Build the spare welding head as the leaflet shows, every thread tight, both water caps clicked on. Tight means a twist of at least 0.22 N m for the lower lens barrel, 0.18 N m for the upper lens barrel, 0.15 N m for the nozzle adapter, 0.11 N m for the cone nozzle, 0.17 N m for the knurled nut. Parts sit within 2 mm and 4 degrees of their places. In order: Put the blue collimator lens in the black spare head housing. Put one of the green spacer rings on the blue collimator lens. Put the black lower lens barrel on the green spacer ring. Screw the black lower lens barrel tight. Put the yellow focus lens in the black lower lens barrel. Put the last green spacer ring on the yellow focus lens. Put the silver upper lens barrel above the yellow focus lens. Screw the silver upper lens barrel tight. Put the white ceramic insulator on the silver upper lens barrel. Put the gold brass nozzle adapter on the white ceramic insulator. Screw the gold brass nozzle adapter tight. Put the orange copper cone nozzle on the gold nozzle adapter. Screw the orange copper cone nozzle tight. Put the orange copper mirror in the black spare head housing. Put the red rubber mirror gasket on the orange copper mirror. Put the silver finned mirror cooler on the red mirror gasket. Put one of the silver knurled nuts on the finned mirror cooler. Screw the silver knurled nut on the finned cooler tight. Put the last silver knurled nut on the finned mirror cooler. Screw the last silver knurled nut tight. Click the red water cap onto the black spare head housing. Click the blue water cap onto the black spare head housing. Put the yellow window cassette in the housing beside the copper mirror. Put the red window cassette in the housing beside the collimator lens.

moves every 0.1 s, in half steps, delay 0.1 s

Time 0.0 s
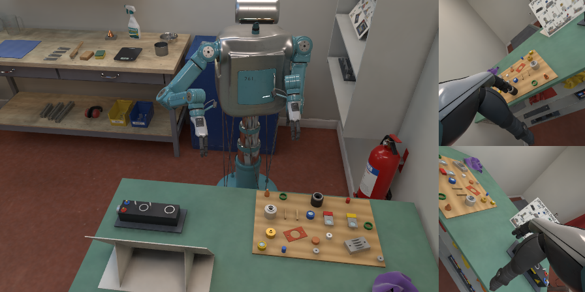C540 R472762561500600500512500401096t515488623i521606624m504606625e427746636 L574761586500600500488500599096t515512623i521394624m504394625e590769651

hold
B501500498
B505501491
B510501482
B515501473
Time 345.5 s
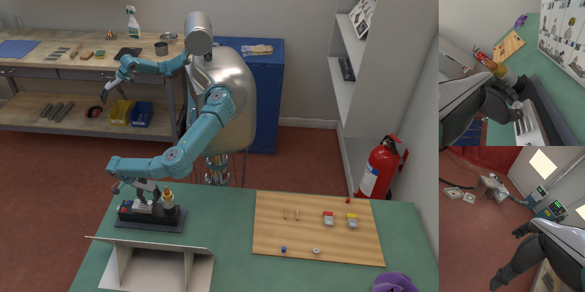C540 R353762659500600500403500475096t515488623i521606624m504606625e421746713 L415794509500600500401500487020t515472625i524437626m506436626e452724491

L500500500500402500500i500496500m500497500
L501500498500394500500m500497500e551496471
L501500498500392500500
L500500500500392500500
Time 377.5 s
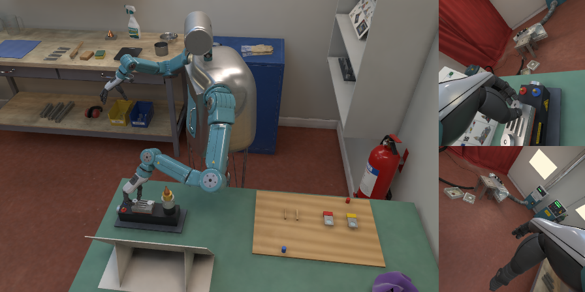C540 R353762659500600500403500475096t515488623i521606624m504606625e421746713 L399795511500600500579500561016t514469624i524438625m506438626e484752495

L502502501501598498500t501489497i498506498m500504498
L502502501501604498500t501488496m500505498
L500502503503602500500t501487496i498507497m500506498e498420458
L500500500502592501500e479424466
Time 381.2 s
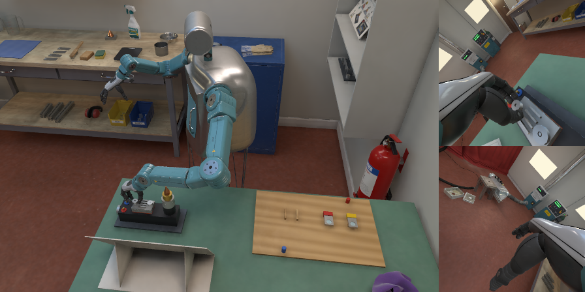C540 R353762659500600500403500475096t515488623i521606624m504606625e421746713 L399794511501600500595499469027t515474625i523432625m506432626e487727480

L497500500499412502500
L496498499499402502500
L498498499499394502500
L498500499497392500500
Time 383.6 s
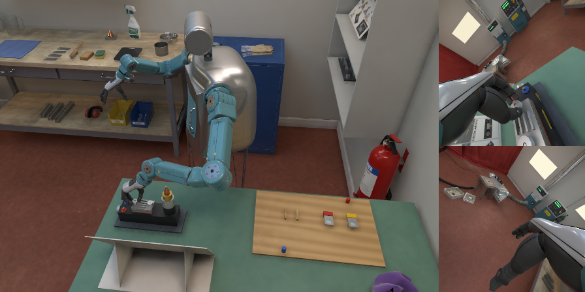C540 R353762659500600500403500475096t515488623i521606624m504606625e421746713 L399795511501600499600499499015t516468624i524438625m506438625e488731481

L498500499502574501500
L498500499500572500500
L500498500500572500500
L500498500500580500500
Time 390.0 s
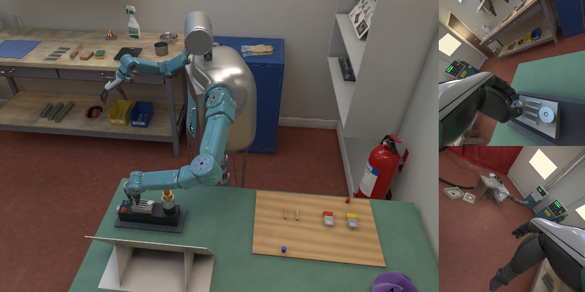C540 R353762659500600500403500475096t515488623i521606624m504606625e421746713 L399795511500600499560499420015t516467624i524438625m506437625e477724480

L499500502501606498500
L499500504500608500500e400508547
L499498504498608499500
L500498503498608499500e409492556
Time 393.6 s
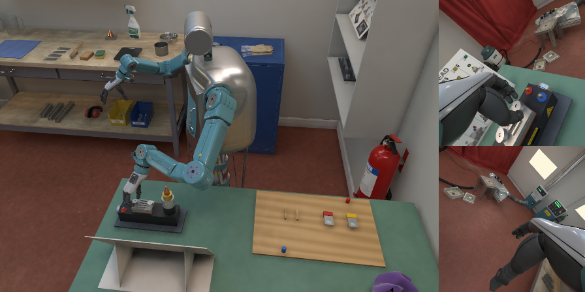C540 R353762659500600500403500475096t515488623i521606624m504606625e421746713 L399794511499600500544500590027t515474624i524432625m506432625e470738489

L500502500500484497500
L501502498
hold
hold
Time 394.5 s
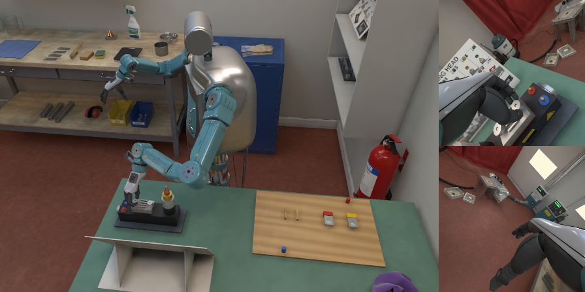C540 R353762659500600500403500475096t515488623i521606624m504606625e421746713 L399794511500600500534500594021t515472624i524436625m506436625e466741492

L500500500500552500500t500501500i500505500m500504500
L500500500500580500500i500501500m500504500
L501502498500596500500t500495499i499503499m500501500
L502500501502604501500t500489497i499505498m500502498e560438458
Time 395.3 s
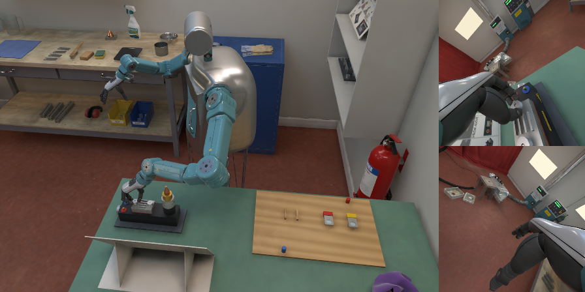C540 R353762659500600500403500475096t515488623i521606624m504606625e421746713 L399795511501600500600499504015t515469624i524439625m506438624e483725480

L500498500502568501500
L502500501500566500500
L500500500500564500500
L500498500500564500500
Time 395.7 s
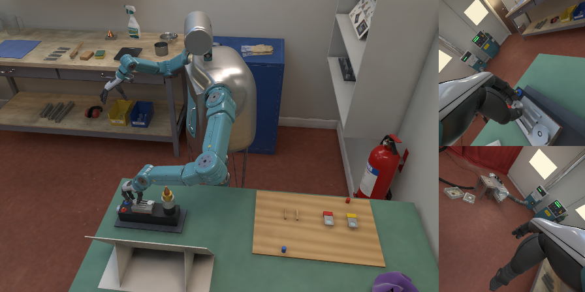C540 R353762659500600500403500475096t515488623i521606624m504606625e421746713 L399795511500600499590499455015t515469624i524439626m506439625e483719478

L500498500500570500500
L500500500500582500500
L502498501500592500500
L502498501500600500500
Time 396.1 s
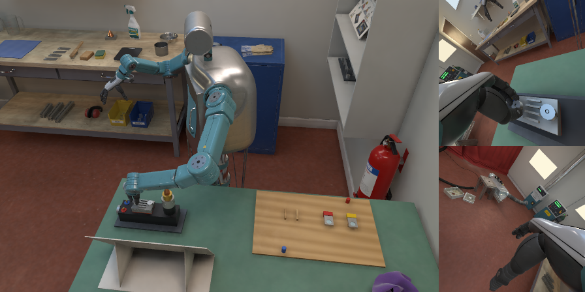C540 R353762659500600500403500475096t515488623i521606624m504606625e421746713 L399795511500600500553500415015t516469624i524439626m506439625e476722480

L500500500500604500500
L500498500500606500500e407506544
L502498501498606499500
L502500501498608499500
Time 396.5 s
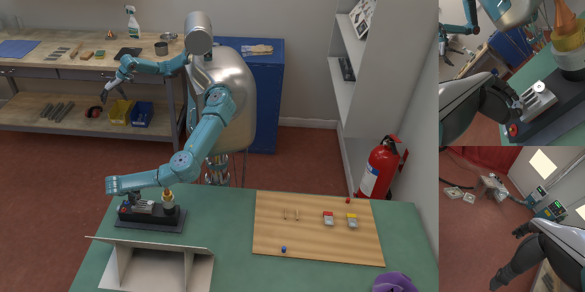C540 R353762659500600500403500475096t515488623i521606624m504606625e421746713 L399795511500600500480500402015t516469624i524439626m506439625e459726488

L500498500498598499500e427492552
L500498500498560499500
hold
hold
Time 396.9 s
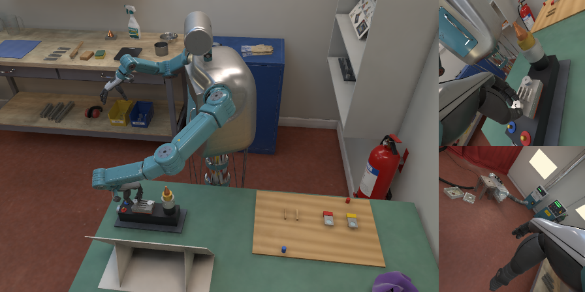C540 R353762659500600500403500475096t515488623i521606624m504606625e421746713 L399795511500600501431501427015t516470624i524439626m506440625e445725497

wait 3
L501498498
L501496498
hold
hold
L501496498500498500500t500491497i499505498m500504498
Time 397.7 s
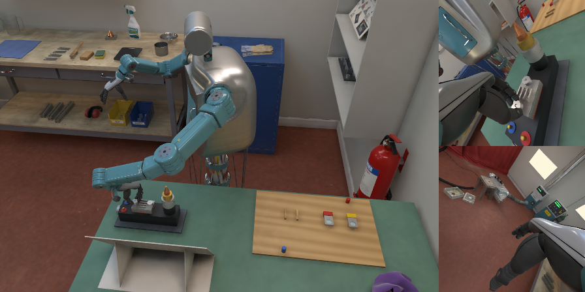C540 R353762659500600500403500475096t515488623i521606624m504606625e421746713 L399795511500600500431500427015t516469624i524439626m506439625e444725497

L501496498500492500500t500497499i500502499m500501499
L501496498500486500500t500501500i500499500m500499500
L501496498500476500500t501501500i500499500m500499500
L500498500500450500500t501502500i500498500m500499500
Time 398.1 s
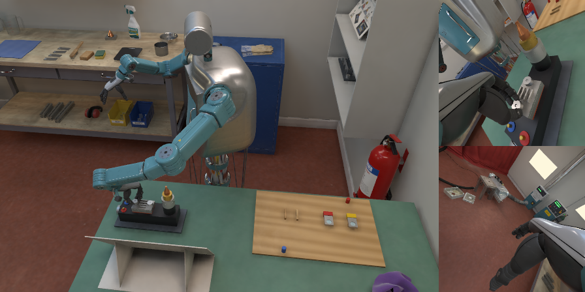C540 R353762659500600500403500475096t515488623i521606624m504606625e421746713 L399794511500600500437500422018t515470624i524438626m506438625e445725497

L500500500500422500500t500503500i500498500m500498500
L501500498500402500500t500505500i499496500m500496500e579494447
L501500498500396500500t500503500i499495500m500496500
L502500501500394503500t500501500
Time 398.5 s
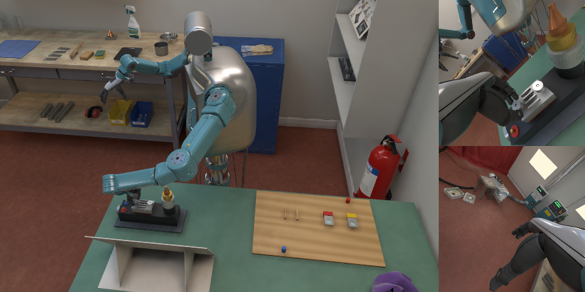C540 R353762659500600500403500475096t515488623i521606624m504606625e421746713 L399794511501600499491499400025t516474624i524435626m506435625e457725489

L500500500500394503500
L500498500502402501500m500499500e575474469
L500500500502410501500
L500500500500418503500
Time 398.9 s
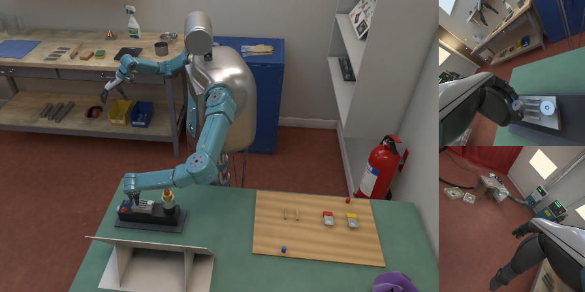C540 R353762659500600500403500475096t515488623i521606624m504606625e421746713 L399794511501600499561499420027t516474624i523432626m506433625e474721480

L500500503502430501500i500501500
L502500504502436501500
L500500503500436500500
L502500501500434500500
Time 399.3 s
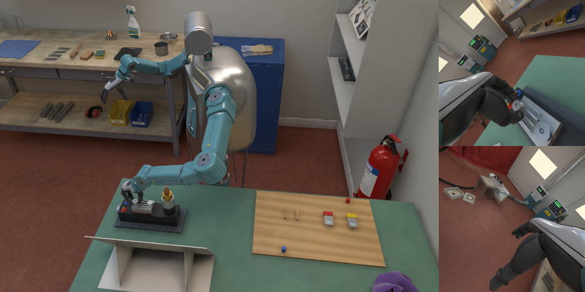C540 R353762659500600500403500475096t515488623i521606624m504606625e421746713 L399794511501600499592499461027t516474624i523432626m506432625e482717478

L500500500502432501500
L498500499500428503500
L496500499499416502500
L497500500500402500500
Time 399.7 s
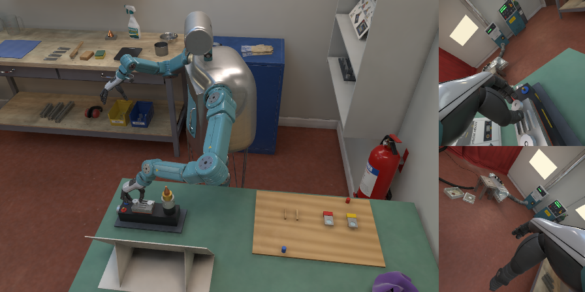C540 R353762659500600500403500475096t515488623i521606624m504606625e421746713 L399794511501600500599499511027t516474624i523432626m506432625e483721478

L497498500500394500500
L498500499497392500500
L500500500498392499500e426552546
L500500500498400499500
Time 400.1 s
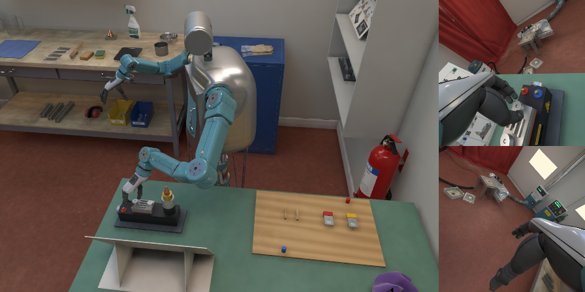C540 R353762659500600500403500475096t515488623i521606624m504606625e421746713 L399794511500600501564500577027t516474624i523432626m506432625e474731484

L500500500498438499500
L502504501498476499500
hold
L502502501500500497500
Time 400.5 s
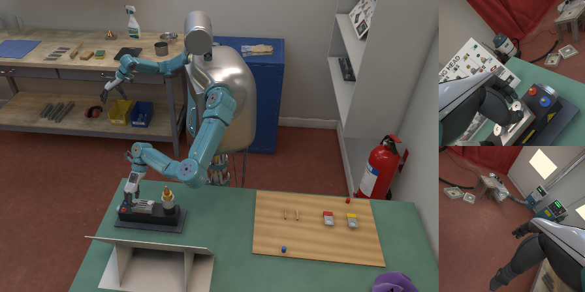C540 R353762659500600500403500475096t515488623i521606624m504606625e421746713 L399794511499600500530500595027t516474624i523432626m506432625e465738491

hold
hold
L500502500500504500500t499498501i500504500m500503500
L500502500500508500500t499496501i500506500m500505500
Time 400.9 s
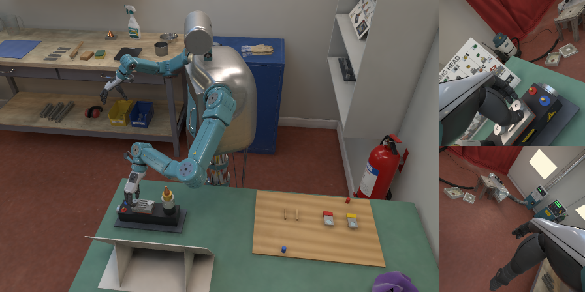C540 R353762659500600500403500475096t515488623i521606624m504606625e421746713 L399794511500600500531500595027t516474624i523433626m506432625e464738491

L500502500500514500500t500496500i500506500m500505500
L500500500500524500500t500494500i500506500m500505500
L500500500500550500500t500498500i500502500m500505500
L500500500500578500500m500505500
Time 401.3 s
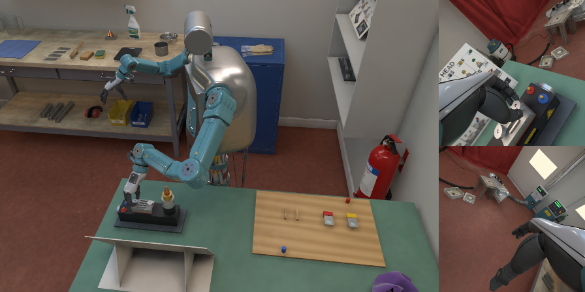C540 R353762659500600500403500475096t515488623i521606624m504606625e421746713 L399794511500600500545500589018t515471625i524438626m506438626e466737490

L501502498502598501500t500495498i500505498m500501499e564448456
L502502501503604500500t501488497i499508498m500502498
L502500501503604500500t501483495i499510497m500504497
L502500501502600501500m500506497
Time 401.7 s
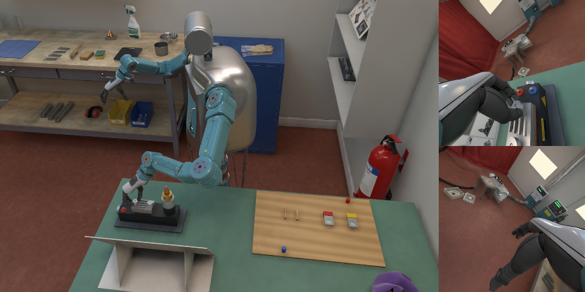C540 R353762659500600500403500475096t515488623i521606624m504606625e421746713 L399795511501600500592499539016t516469625i524439626m506439625e478727481

L500500500502588501500e517456485
L500500500503574500500t501486496
L500498500501566498500
L500500500500562500500
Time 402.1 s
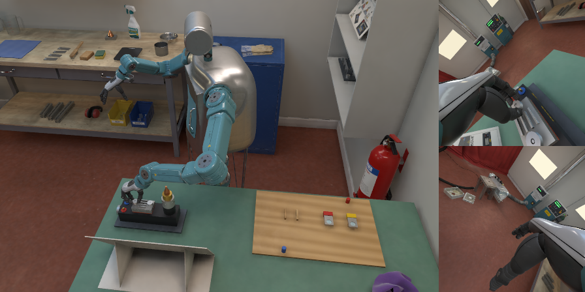C540 R353762659500600500403500475096t515488623i521606624m504606625e421746713 L399795511501600500598499478015t515469624i525439626m506439625e483719478

L500500500500562500500
L500498500500560500500
L500498500500564500500
L500500500500578500500
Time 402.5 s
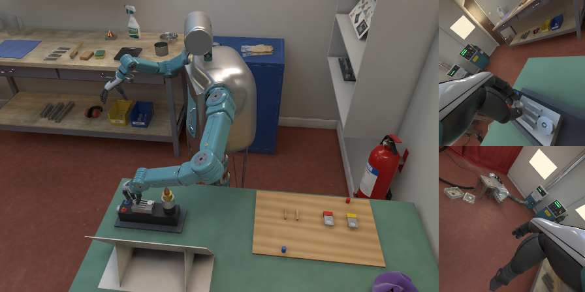C540 R353762659500600500403500475096t515488623i521606624m504606625e421746713 L399795511501600500579499438015t515469624i525439626m506439625e480717478

L500498500502592501500
L500498500502600501500
L500498500500604500500
L502498501499606502500
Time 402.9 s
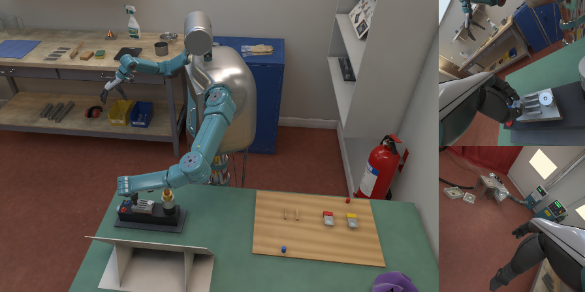C540 R353762659500600500403500475096t515488623i521606624m504606625e421746713 L399795511500600500523500403015t515469624i525439626m506439625e469722482

L502498501499608502500
L500498500498608499500e410498557
L500498500498602499500
L500498500498568499500
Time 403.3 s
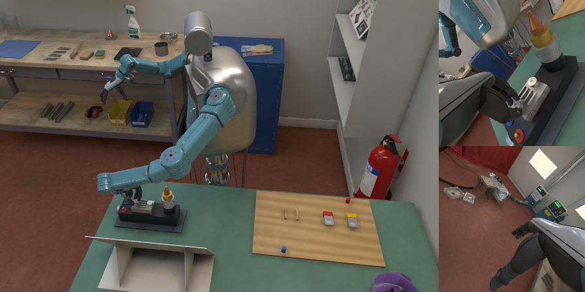C540 R353762659500600500403500475096t515488623i521606624m504606625e421746713 L399795511500600501448501415015t515469625i525439626m506439625e450725493

hold
hold
Lt501488496m500504498
Lt501490497i498507498m500504499
L501498498499498502500t500496499i499503499m500501499
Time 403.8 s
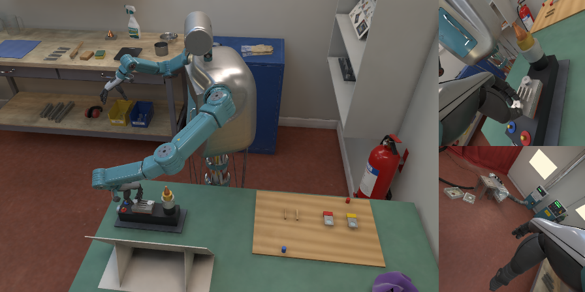C540 R353762659500600500403500475096t515488623i521606624m504606625e421746713 L399795511500600501431501427015t516469625i525439626m506439625e444725498

L501496498499494502500t500501500i500499500m500499500
L501496498500486500500i500499500
L500496500500478500500t500502500i500498500m500499500
L500500500500452500500t500502500i500498500m500498500
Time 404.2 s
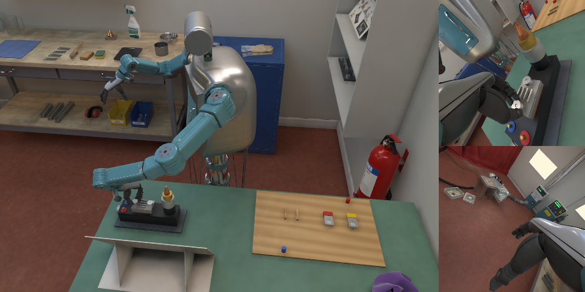C540 R353762659500600500403500475096t515488623i521606624m504606625e421746713 L399794511500600500435500424018t515470625i525438626m506437625e445724496

L500502500500424500500t500505500i500494500m500495500e555498459
L501502498500404500500t500503500i499494499
L501500498500396500500i499496499
L500500500502394501500i499499499
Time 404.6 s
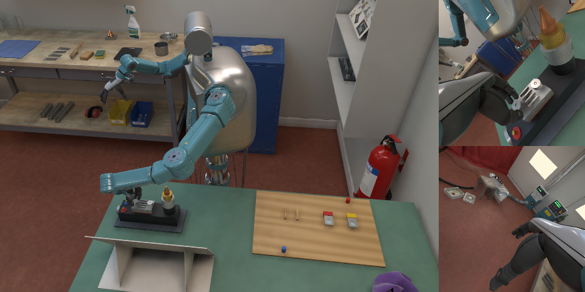C540 R353762659500600500403500475096t515488623i521606624m504606625e421746713 L398794511500600499479499402026t515474625i525433626m506434625e456724489

L500498500502394501500e588476459
L502500501502400501500i500501500
L502500501502408501500
L502500501502418501500
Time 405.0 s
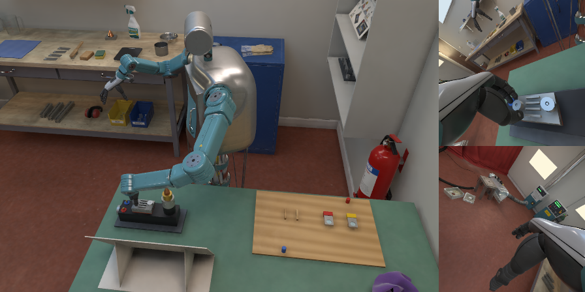C540 R353762659500600500403500475096t515488623i521606624m504606625e421746713 L398794511501600499552499415028t515474625i524432625m506432625e474720480

L500498500500428503500
L500500503502436501500
L500500503502438501500
L502500501500434500500
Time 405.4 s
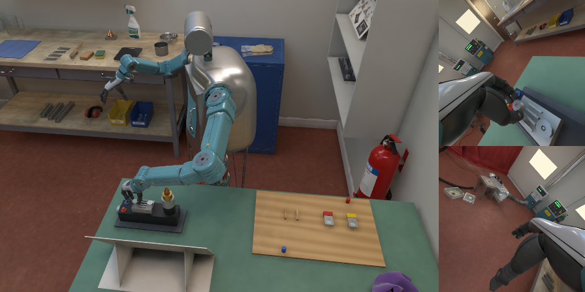C540 R353762659500600500403500475096t515488623i521606624m504606625e421746713 L399794511500600500589499454027t515474625i524432625m506432625e481717478

L500500500500432500500
L498500499500430500500
L497500500499416502500
L497500500499402502500
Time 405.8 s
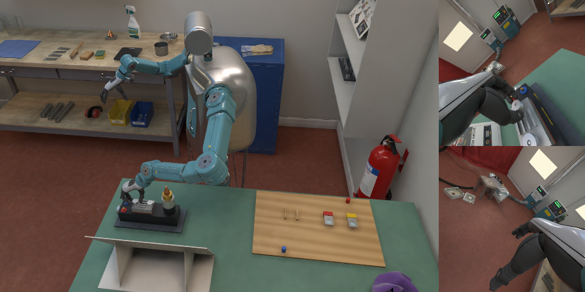C540 R353762659500600500403500475096t515488623i521606624m504606625e421746713 L399794511501600500600499501027t515474625i524432625m506432625e483720478

L497498500499394502500
L498500499500392500500
L500500500500392500500e426550543
L500500500498398499500
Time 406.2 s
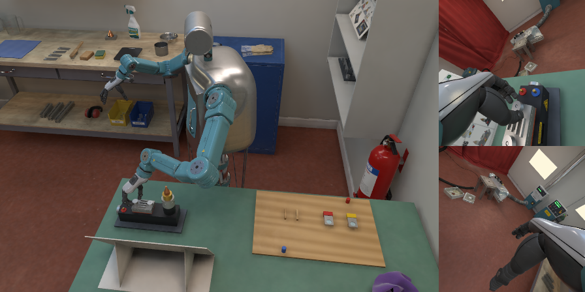C540 R353762659500600500403500475096t515488623i521606624m504606625e421746713 L399794511500600501572499569027t515474625i524432625m506432625e474730484

L500500500497434498500
L502504501498474499500
hold
hold
